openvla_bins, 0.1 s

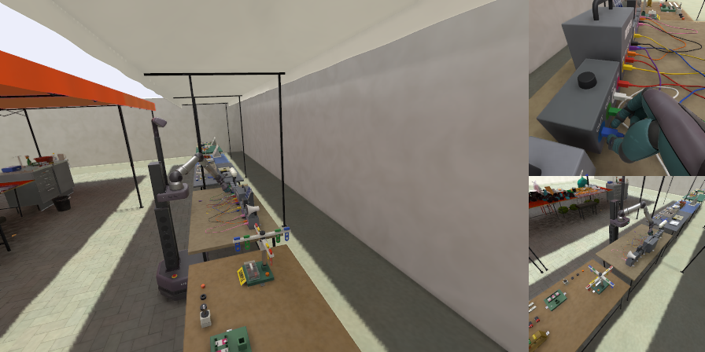R -372 180 2493, 63 71 32, 21 25 -95, 3, tips 14 35 123, 17 60 125, 7 45 62, -10 43 56, -22 42 51. Base. Camera 882, -5 -96 -27

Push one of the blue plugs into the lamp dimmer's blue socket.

124 122 118 126 124 127 0 128 128 128 128 128 128 128 128 128 128 128 128 128 128 128 128 128 128
